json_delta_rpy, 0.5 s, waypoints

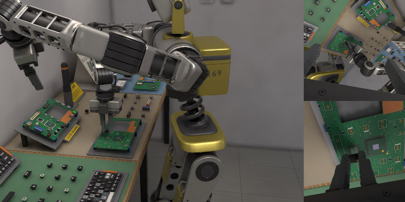R 298 -47 916, 1 6 -100, -96 29 0, 15. L 474 180 1243, -9 -54 -83, 16 -83 53, 110. Base. Camera 263 1163 1569, -10 -91 -41, -99 12 -2

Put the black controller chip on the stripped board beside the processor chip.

{"right": {"position": {"x": -0.6, "y": 0.0, "z": -20.8}, "rotation": {"roll": 0.0, "pitch": 0.0, "yaw": -1.0}, "grip": 0.12}, "base": {"forward": -0.1, "left": 0.0, "turn_left": 0.0}}
